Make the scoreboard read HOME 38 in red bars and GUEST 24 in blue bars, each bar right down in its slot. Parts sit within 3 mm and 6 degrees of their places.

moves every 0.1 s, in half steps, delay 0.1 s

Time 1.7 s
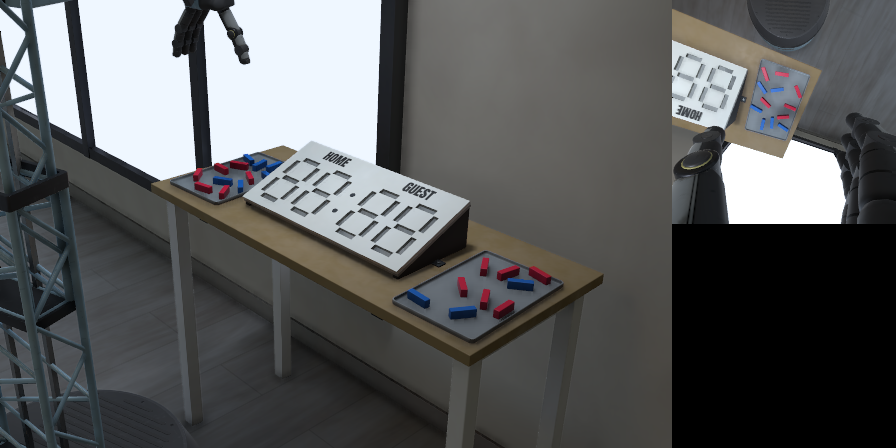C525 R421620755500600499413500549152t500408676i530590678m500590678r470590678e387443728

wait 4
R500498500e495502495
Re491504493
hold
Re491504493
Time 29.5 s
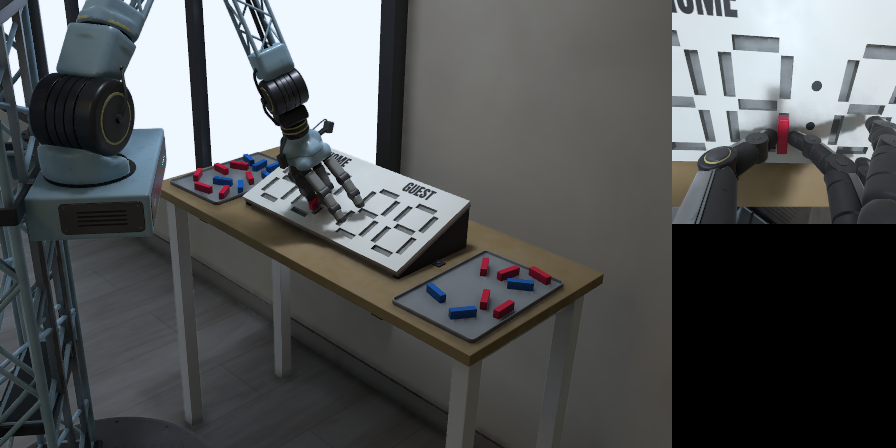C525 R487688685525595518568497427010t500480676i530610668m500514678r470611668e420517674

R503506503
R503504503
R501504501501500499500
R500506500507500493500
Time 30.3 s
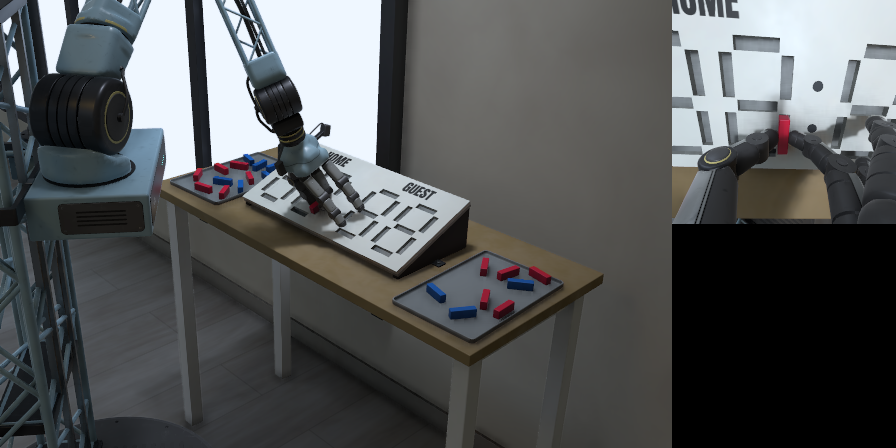C525 R487689685529593524568497427010t500481675i530610668m500514679r470611668e414523683

hold
R503504500
R501498499
R500492497
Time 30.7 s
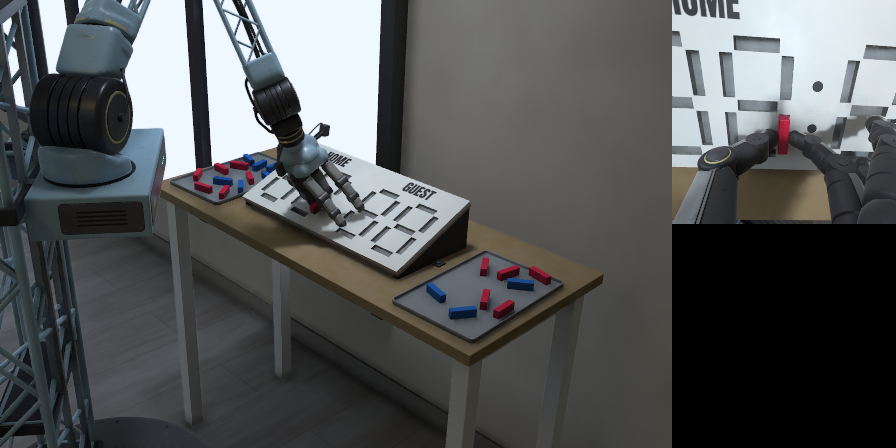C525 R487689685530592524568497427010t500481675i530610668m500514679r470611668e413523683

R496488496
R494484494
R497488497
hold
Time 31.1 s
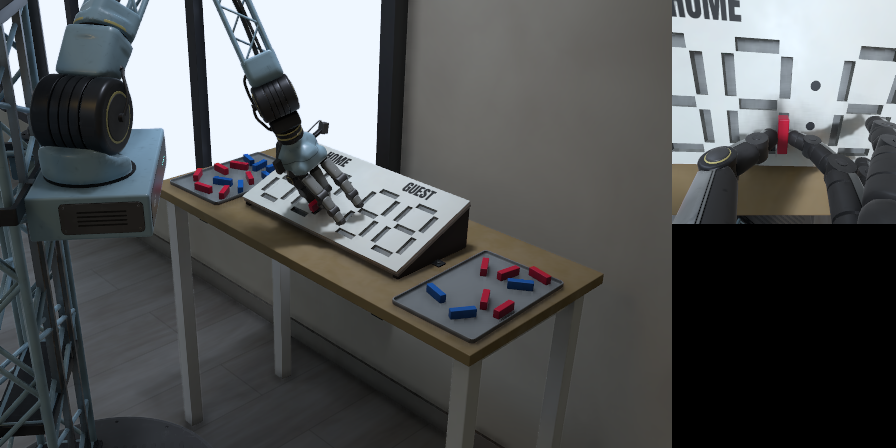C525 R486687684530592524568497427010t500480676i530610668m500514678r470611668e412521681

hold
hold
hold
R501504499494500509500
R503508500489500514500
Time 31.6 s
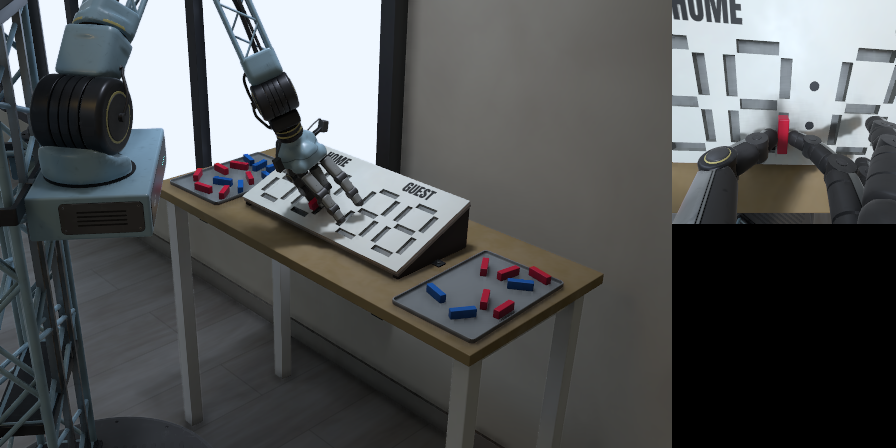C525 R486686684530592524568497427010t500480676i530610668m500514678r470611668e414520679

R507508501486502514500
R506506503489502511500
R507502504493500507500e552486456
R507504501e529496479
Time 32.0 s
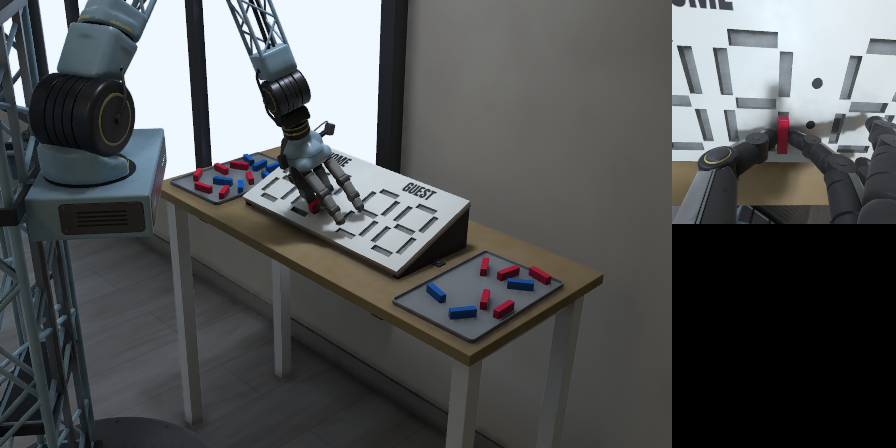C525 R487688685522596515567497426010t500480676i530610668m500514678r470611668e426515669

R503504503
R500502503501500499500
R500504500504500496500
R499506499508500491500
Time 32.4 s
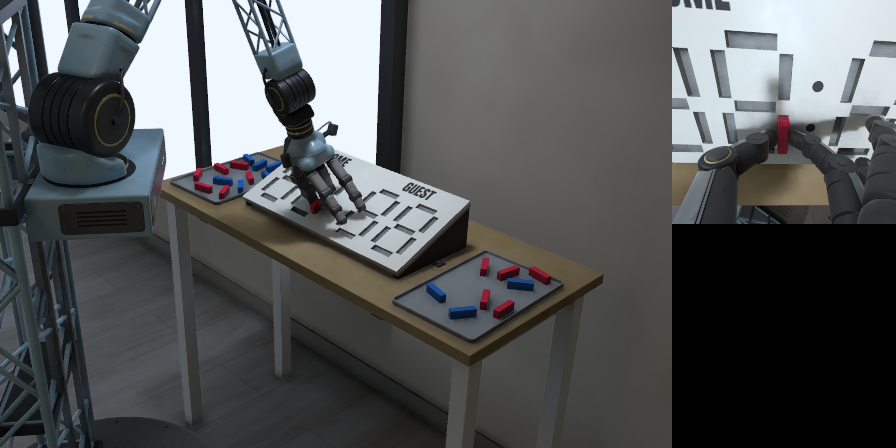C525 R488689685521597515568497426010t500481675i530610668m500514679r470611668e427515668

R499508499510500490500
R500506500506500491500
hold
hold
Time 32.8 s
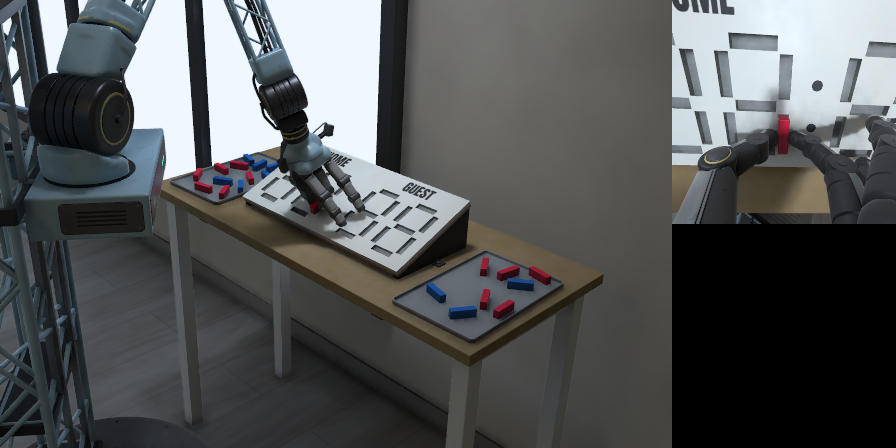C525 R487689685526594521568497426010t500481675i530610668m500514679r470611668e420519676

R501498499
R500492497
R496486496
R494484494
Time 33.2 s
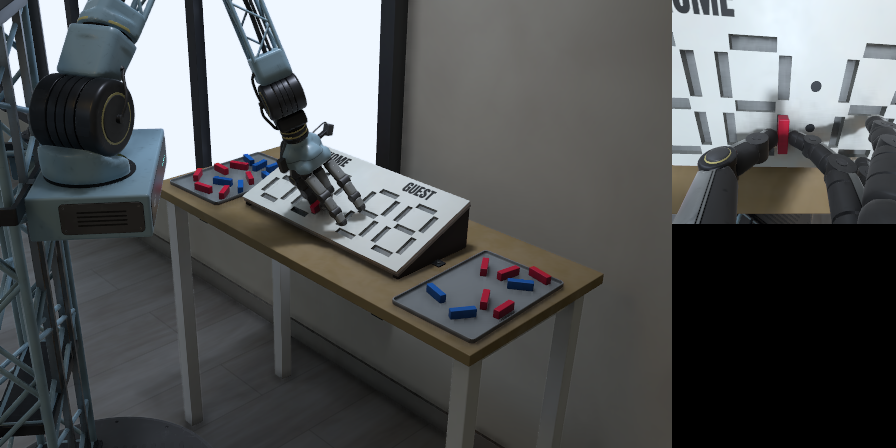C525 R487688684527594520568497426010t500481676i530610668m500514679r470611668e419518675

R497488497
hold
hold
hold
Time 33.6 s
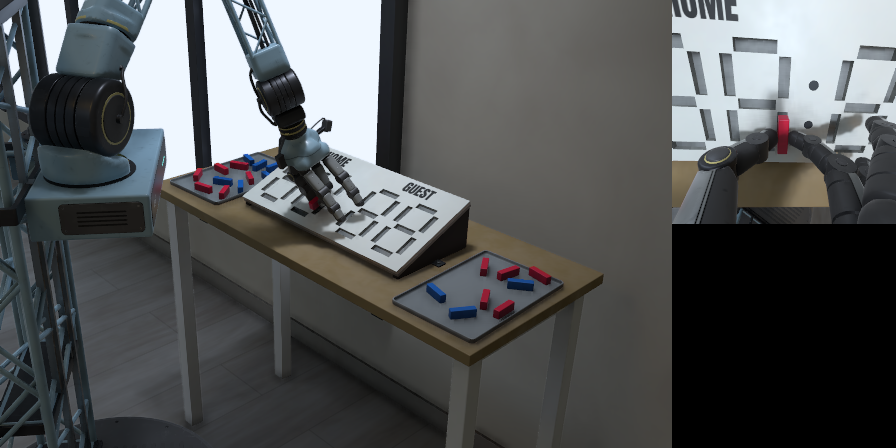C525 R487686684527594520567497426010t500481676i530610668m500514679r470611668e419516673

hold
R500490494
R501480487
R514472472
R531470457499500501500
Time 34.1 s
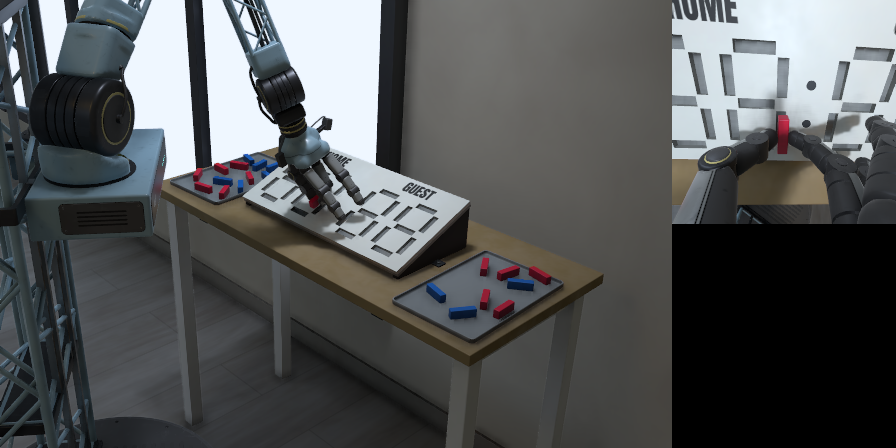C525 R487684682527594520567497426010t500481676i530610668m500514679r470611668e419513669

R549474444496500504500e543478447
R560480436494500506500e549486453
R570486431493500507500e551498466
R576490431492502506500e547508484
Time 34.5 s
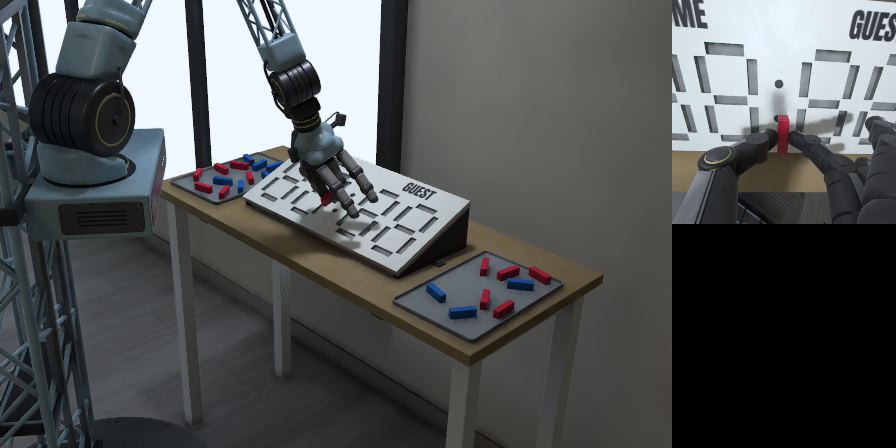C525 R497679671524595518568497427010t500481676i530610668m500514679r470611668e429510659

R579494429490502507500e541522507
R580500430490500507500e541532521
R583504430490500507500
R584504428490500507500
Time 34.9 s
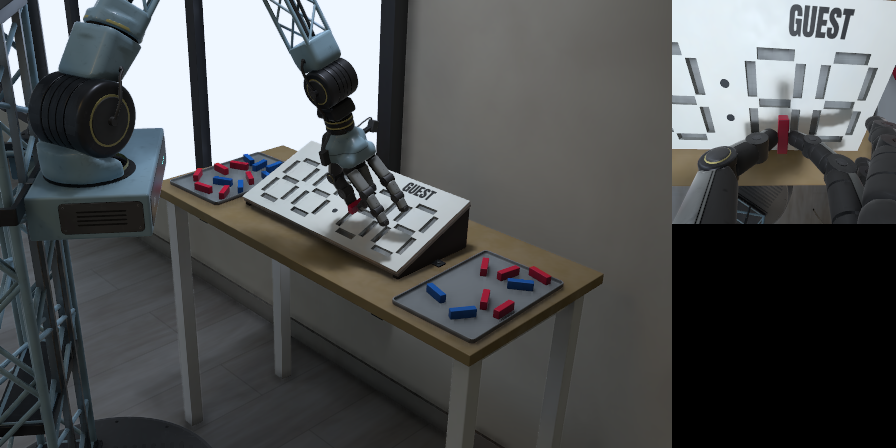C525 R513678657519597512567496426010t500481676i530610668m500514679r470611668e438516662

R583506430490500507500
R583510430490502504500
R583514430490502504500e564556515
R584514431492500506500e567560512
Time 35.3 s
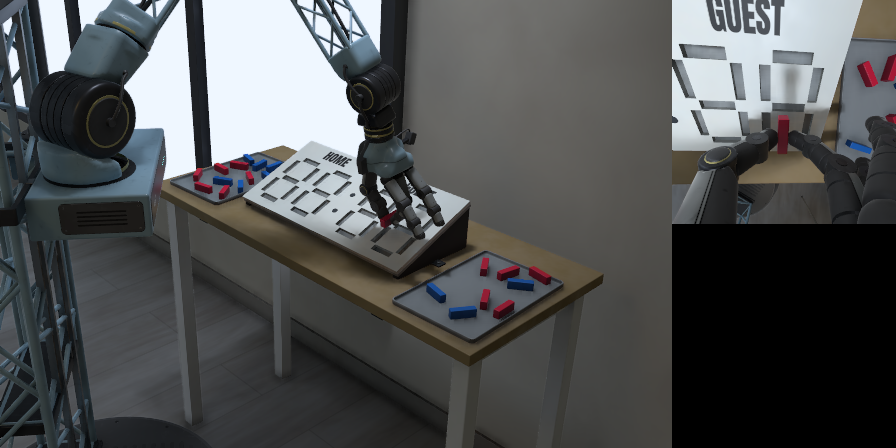C525 R530680642514599505567494426010t500481676i530610668m500514679r470611668e450526665

R583520433490500507500
R583524433490500507500
R581530434492500506500
R580536436492502506500
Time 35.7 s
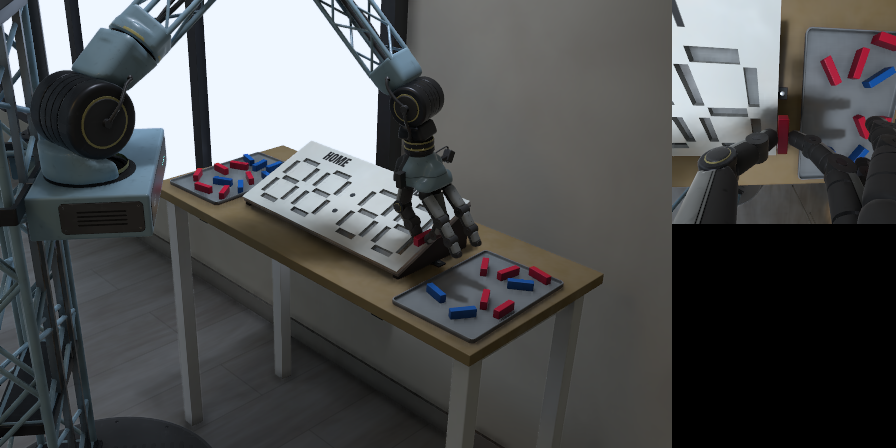C525 R545683630509600500568493427010t500481676i530610668m500514679r470611668e461536666

R567544443493502504500e566574492
R555550456494500503500
R538546470
R521540481499500499500
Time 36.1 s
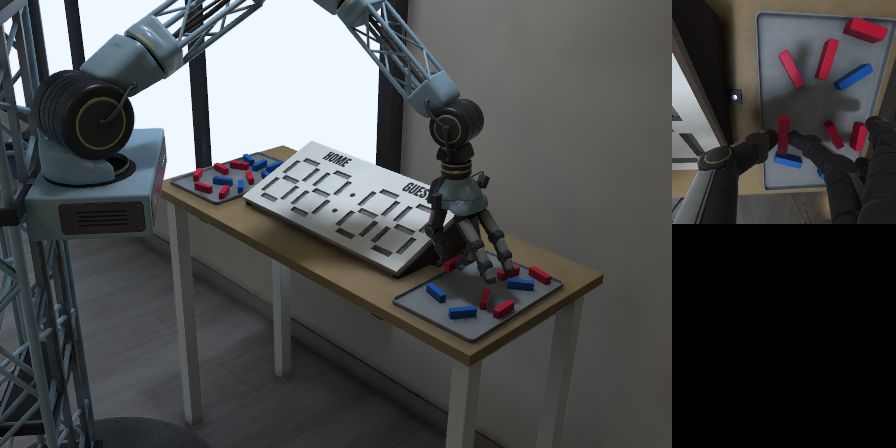C525 R560693618505600494568493427010t500481676i530610668m500514679r470611668e478553663

R508530491
R501520499
R501512499
R500506500
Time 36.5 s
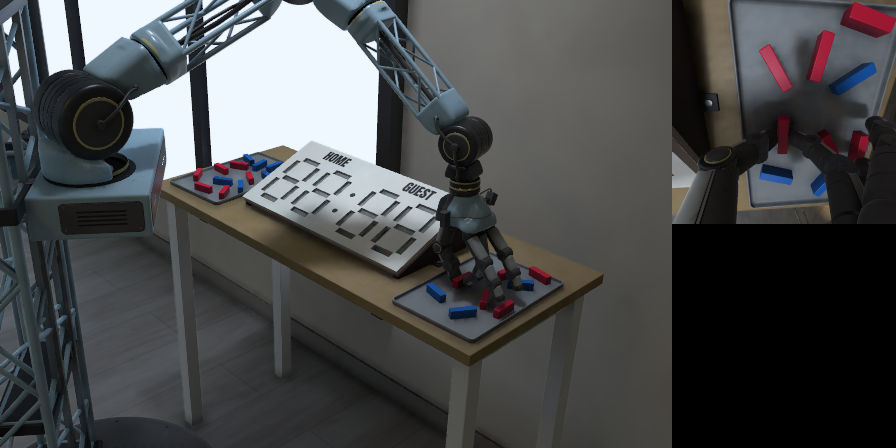C525 R562699616505600494568492427010t500481676i530610668m500514679r470611668e480556662

hold
hold
Rt500502500m500496498
R500500500t500501500m500499500
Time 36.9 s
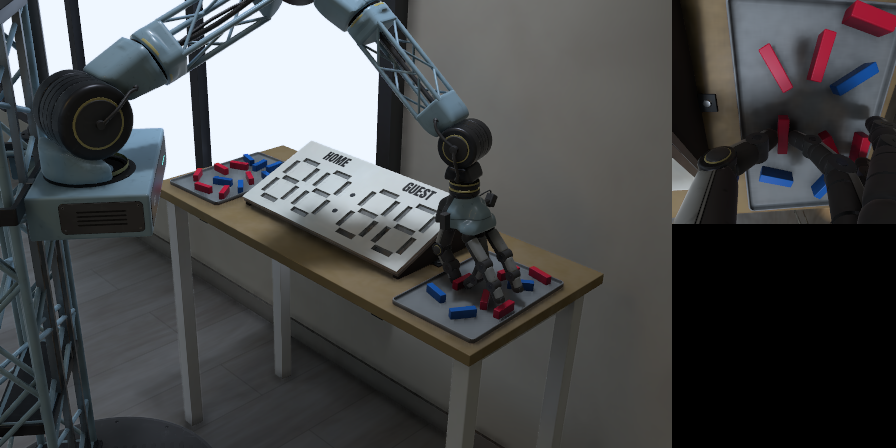C525 R562699616505600494568492427010t500481676i530610668m500514679r470611668e480556661

Rt500499500m500501500
hold
Rt500498500m500501500
Rt500498500
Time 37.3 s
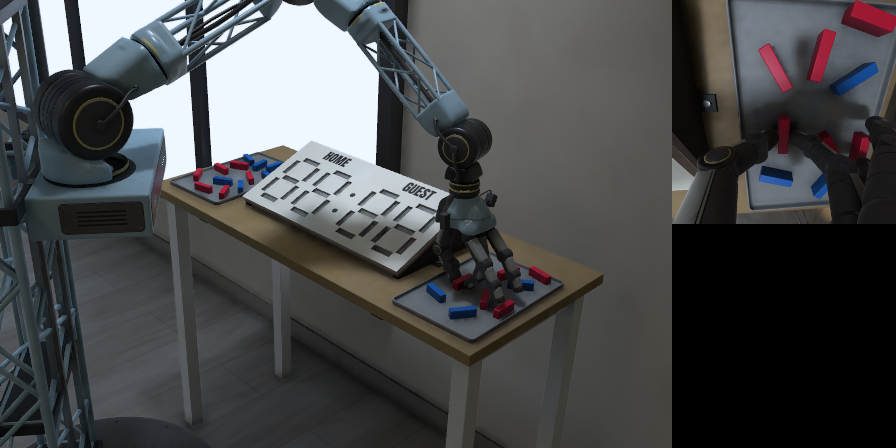C525 R562699616505600494568492427013t500480676i530610668m500516679r470611668e480556661

R500498500t500495500m500503499
R500494500t500491500i500506496m500509499r500505496
R500484500t500488500i500510493m500511499r500509493
R500476500t500493500i500511492r500511492
